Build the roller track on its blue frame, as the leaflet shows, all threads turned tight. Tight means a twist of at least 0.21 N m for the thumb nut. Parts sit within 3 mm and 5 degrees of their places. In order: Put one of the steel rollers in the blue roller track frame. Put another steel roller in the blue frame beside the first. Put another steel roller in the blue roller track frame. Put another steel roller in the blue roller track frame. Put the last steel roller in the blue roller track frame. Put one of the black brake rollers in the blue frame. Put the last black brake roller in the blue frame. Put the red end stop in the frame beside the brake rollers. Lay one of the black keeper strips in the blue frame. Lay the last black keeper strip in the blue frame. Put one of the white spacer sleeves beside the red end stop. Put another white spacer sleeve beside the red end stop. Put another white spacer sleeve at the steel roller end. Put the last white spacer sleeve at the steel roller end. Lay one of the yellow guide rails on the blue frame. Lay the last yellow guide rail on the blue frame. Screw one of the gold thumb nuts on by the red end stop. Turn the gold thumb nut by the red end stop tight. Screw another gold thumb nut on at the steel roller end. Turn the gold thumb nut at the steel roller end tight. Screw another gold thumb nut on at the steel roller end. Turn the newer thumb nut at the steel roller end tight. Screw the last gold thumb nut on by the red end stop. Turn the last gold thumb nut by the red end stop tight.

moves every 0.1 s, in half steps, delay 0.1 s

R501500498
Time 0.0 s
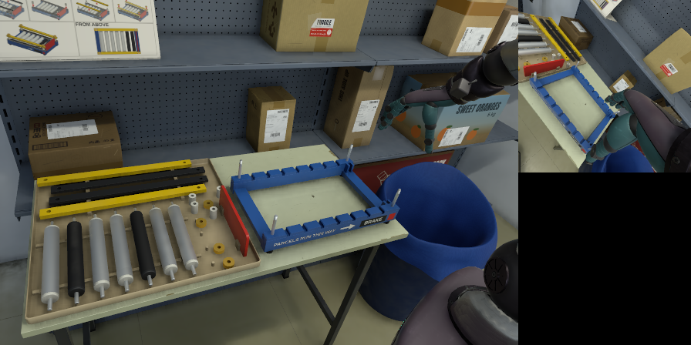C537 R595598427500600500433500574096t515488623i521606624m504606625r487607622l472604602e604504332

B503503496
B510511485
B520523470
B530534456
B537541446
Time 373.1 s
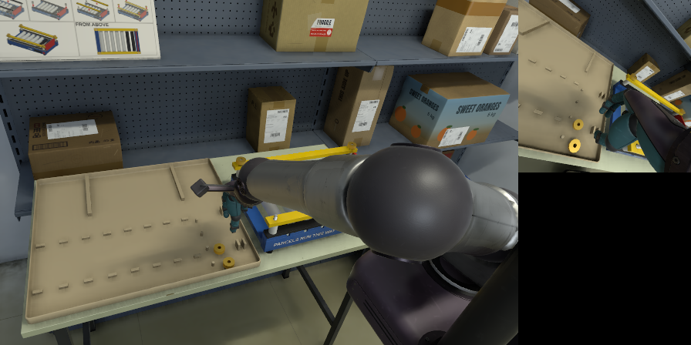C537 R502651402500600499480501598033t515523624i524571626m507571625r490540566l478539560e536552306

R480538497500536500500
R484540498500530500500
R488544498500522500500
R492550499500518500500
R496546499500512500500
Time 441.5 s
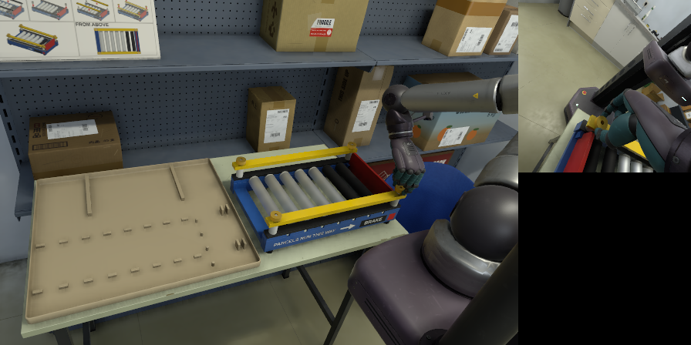C537 R615646443500600500536500407011t516528624i515564626m507545563r490543556l478542551e655556410

R500498498500628500500
R500498500500644500500e555504442
R498498500500648500500
R500498500500650500500e579518409
R500498500500652500500e589532390
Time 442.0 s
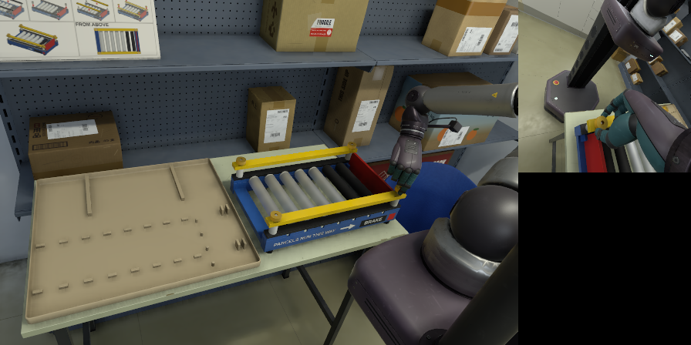C537 R615646443500600500465500406011t515528624i515563626m507545563r490543556l478542551e662556403

R500498500500654502500e594544373
R502498500500654502500e577522366
R502498500502652502500
R502498500502652502500
R502498500502652502500e496418392
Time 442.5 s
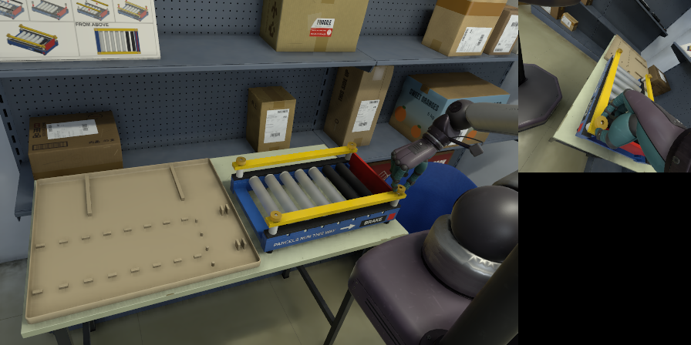C537 R615646443501600500402501478011t515528624i515564626m507545563r490543556l478542551e677560381

R502498500502654502500e466390418
R500498500502650502500
R500500498502640502500
R500500498502626502500
R500498498502612500500
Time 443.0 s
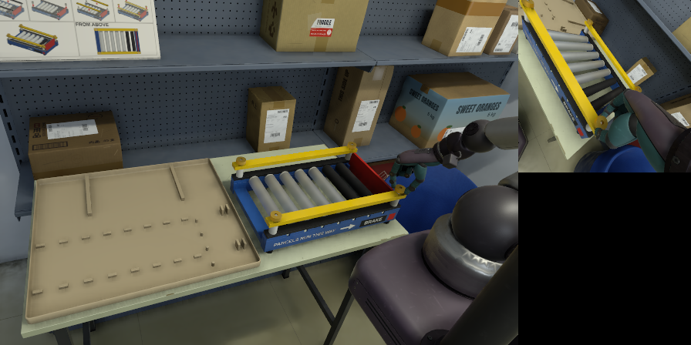C537 R615646444501600499422501562011t516528624i515564626m507545563r490543556l478542551e670538368

R502498498502594500500
R502498498502580498500
R504498499502566498500
R504496499502548498500
hold
